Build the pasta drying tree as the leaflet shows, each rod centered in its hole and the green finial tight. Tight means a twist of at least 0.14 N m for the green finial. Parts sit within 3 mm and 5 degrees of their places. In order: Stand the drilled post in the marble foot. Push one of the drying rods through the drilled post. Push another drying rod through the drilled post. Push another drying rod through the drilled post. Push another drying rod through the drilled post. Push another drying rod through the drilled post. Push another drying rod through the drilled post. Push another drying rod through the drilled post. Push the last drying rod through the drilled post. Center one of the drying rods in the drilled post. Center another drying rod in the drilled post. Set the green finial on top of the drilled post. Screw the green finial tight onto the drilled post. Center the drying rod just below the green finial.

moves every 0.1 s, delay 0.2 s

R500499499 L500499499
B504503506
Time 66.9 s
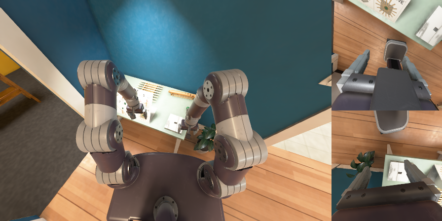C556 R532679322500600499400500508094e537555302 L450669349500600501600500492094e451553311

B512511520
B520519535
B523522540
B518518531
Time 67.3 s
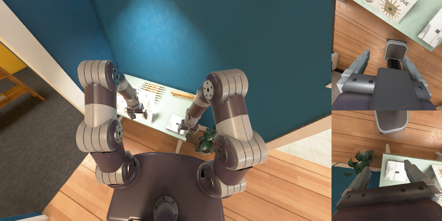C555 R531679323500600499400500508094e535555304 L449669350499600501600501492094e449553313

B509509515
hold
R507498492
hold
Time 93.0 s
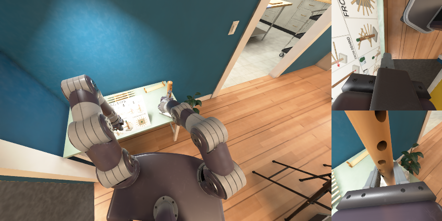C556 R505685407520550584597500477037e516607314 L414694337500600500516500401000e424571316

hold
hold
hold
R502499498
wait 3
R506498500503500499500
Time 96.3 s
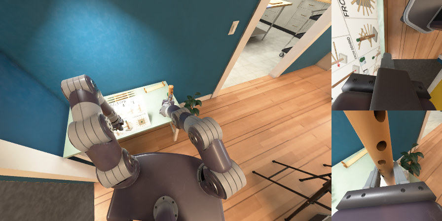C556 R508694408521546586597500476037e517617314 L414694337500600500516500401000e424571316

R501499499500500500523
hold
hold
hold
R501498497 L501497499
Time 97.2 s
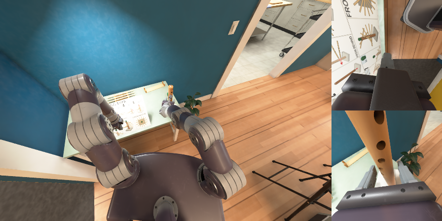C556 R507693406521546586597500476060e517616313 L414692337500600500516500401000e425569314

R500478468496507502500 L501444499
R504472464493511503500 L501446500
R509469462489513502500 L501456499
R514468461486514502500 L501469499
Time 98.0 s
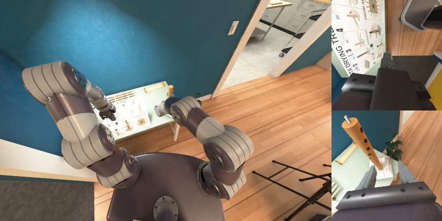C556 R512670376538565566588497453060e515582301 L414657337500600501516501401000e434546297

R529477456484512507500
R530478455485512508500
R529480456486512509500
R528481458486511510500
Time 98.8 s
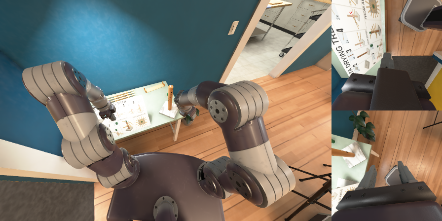C556 R536651339530593520570492429060e535550283 L414657338500600500516500401000e434547297

R530481465491509514500
R529480467493509514500
R524483473495510512500
R518487482497510509500
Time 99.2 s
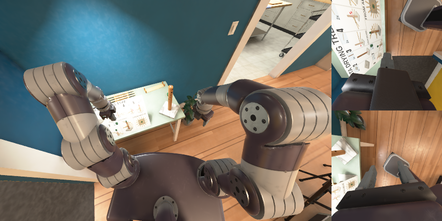C556 R547644326514599506562496422060e544541271 L414657338500600500516500401000e434547297

R510493490498507505500
hold
hold
hold
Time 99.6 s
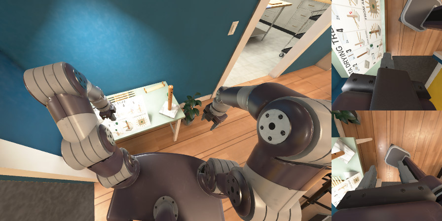C556 R554639318499600500551501414060e547539263 L414657338500600500516500401000e434547297

hold
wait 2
L502499499
hold
hold
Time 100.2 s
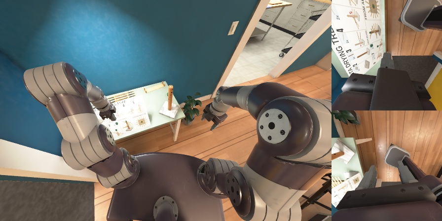C556 R554639318500600500551500414060e547539263 L414657338500600500516500401000e434547297

hold
B502501501
B510503504
B520507508
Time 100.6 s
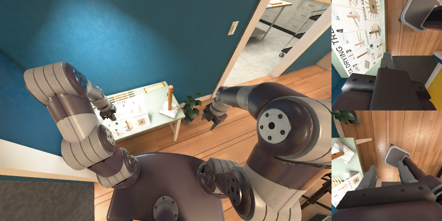C556 R554639318500600500551500414060e547539263 L414657338500600500516500401000e434547297

L499501503 B530511512
B539514516
B547517519
B552519522
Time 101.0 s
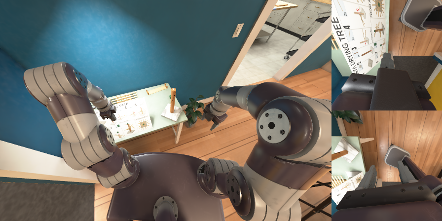C555 R554639319500600500551501414060e547539263 L414657338500600501516501401000e434547297

B557520524
B560521525
B561522525
B559522525
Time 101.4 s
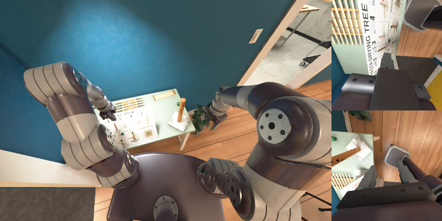C556 R554639318500600500551500414060e547539263 L414657338500600501516500401000e434547297

B557521524
B553519522
B547517519
B539514516
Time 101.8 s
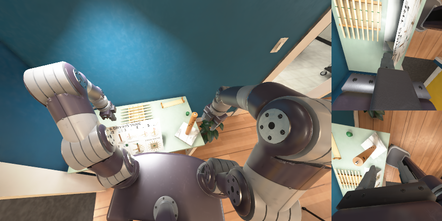C556 R554639317500600500551500414060e548539259 L414657337500600500516500401000e436547293

B530511512
B520507508
B510504504
hold
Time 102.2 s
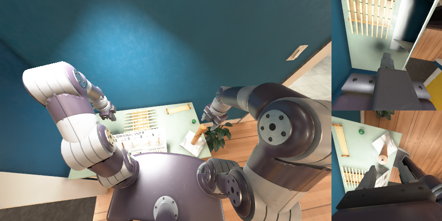C556 R554639317500600500551500414060e548539260 L414657336500600500516500401000e435547294

R502499497
hold
hold
hold
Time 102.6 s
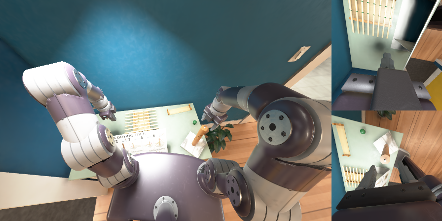C556 R554639318500600500551500414060e547539263 L414657337500600501516501401000e434547297

hold
hold
hold
R512495496500500500497 L501510502500500500523
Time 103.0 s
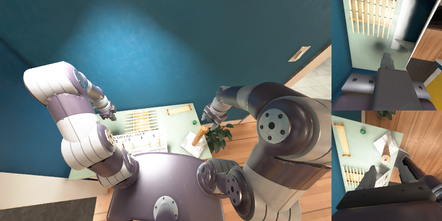C556 R554639318500600500551500414060e547539263 L414657337500600500516500401000e434547296

R521490495e502494497 L502524507e497506507
R513481498e501491494 L502537513e490525526
R501478502e499496496 L502548518e488532537
R489499504 L501554519
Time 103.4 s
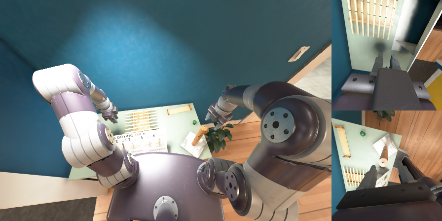C556 R559636317499600500551500414057e548538263 L414665340500600500516500401023e433551300

R481524503 L501555518
R487531501 L502554518
R496527499 L503555517
R500517499 L502554514501499501500
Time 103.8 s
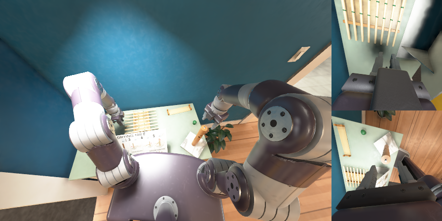C556 R555639318500600500551500414057e548538263 L415689348501600499516499401023e428568316

R501507498501499500500 L501551512
L501541507
R500500498 L501529502
L500515500
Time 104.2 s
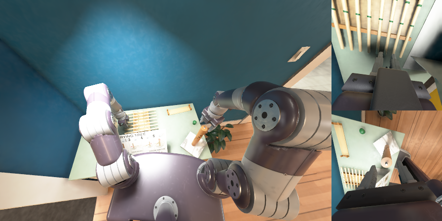C556 R554646318500600500552500414057e548540268 L415711353500600499517499401023e426590327

L500505500
R501499499
hold
hold
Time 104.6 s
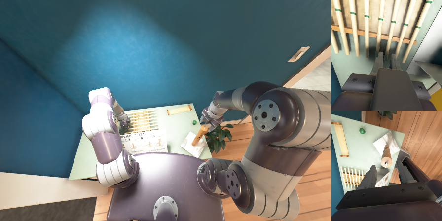C556 R554646318500600500552500414057e548540268 L416719354500600500517500401023e425597329

R500511500500500500491 L498507498
R499522500e502505521 L496515497
R499524501e502506522 L496520498
R499521500e502507517 L498521498
R500512499e501505509 L499517498
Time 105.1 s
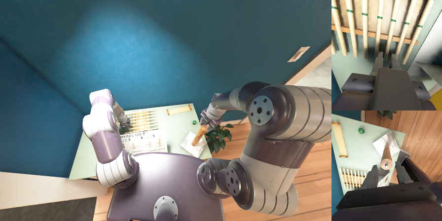C556 R554651319500600500552500414048e548541273 L415723354500600500517500401023e424601330

R501504498e501501504 L500512498
L501507499
L501503499
hold
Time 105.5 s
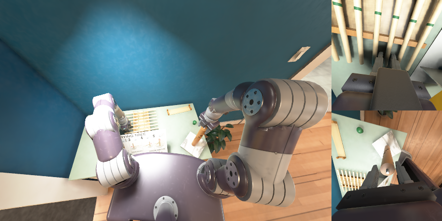C556 R554657318500600500552500414048e549543278 L414731353500600500517500401023e423608330

hold
hold
R500499499500500500460 L500499499500500500477
R500499499500500500460
R501500499500500500460
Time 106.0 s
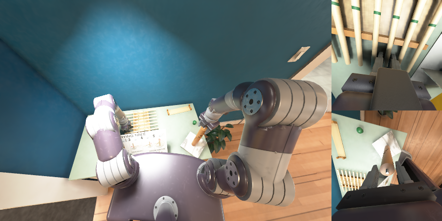C556 R554657319500600500552500414048e549543278 L414732354500600500517500401023e423610330

hold
L501493500
L501484499
L506475499
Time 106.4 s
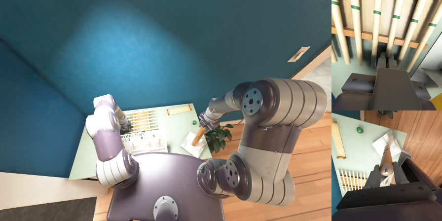C556 R554657319500600500552500414037e549543278 L414732354500600500517500401011e423610330

L515470500
L528471502
L543475504500502500500
L553480504500507499500
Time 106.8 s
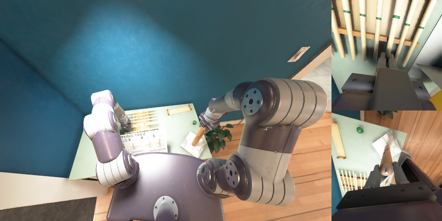C556 R554657319500600500552500414037e549543278 L417723354500600500517500401011e426600330

L556485504500513499500
L557489504500518499500
L558492504499522499500
L558495504499524499500
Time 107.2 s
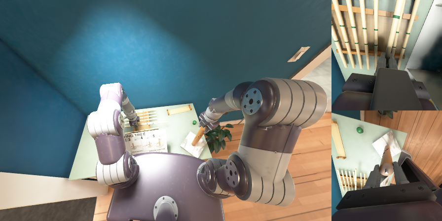C556 R553657319500600500552500414037e549543278 L438714356499600501506501400011e442591331

L558496503500524499500
L558496500501521499500
L556497496500517499500
L547498493500512499500
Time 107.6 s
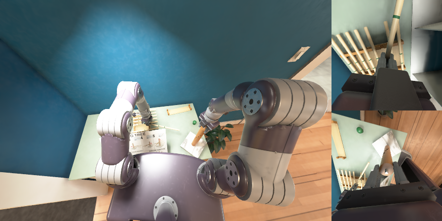C556 R553657319500600500552500414037e549543278 L463711357499600500472500404011e460589331

L535499491
L521499492
L511499495
L504500497
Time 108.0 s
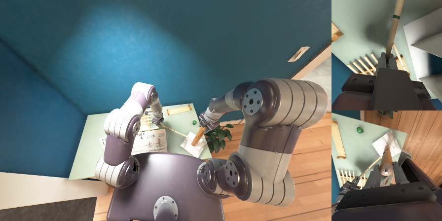C556 R553657319500600500552500414037e549543278 L482710355499600501455500411011e474589328

L502500498
hold
hold
hold
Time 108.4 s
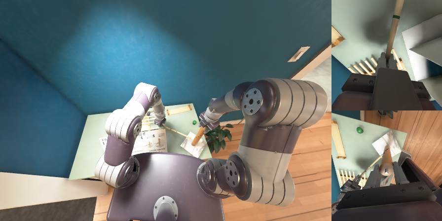C556 R553657319500600500552500414037e549543278 L487710353500600500455500411011e477589327

hold
hold
L499499499
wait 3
L503498498
L506497497
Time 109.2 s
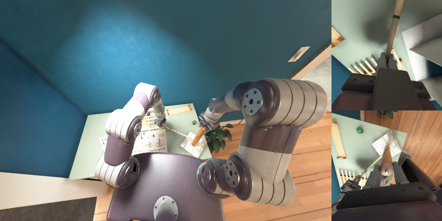C556 R553657319500600500552500414037e549543278 L487710353500600500455500411011e477589327

L507498496
L506499496
hold
L502499498
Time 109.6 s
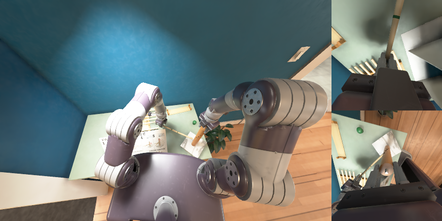C556 R553657319500600500552500414037e549543278 L489710352500600500455500411011e478589326

hold
L501499499
L501499499
L502499498
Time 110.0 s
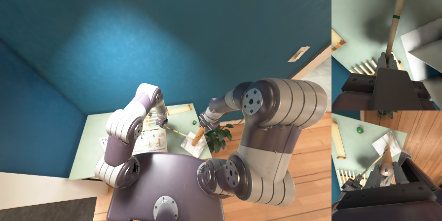C556 R553657319500600500552500414037e549543278 L490710352500600500455500411011e479588326

L503499497
L504500497
L504500497
L502499498
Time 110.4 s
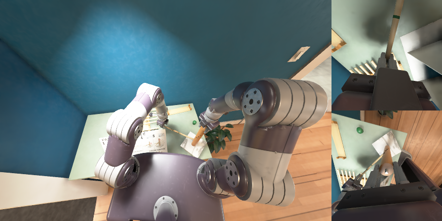C556 R553657319500600500552500414037e549543278 L491710351500600501455500411011e480588325

hold
hold
L509500495499501499500
L519502490
L527501486
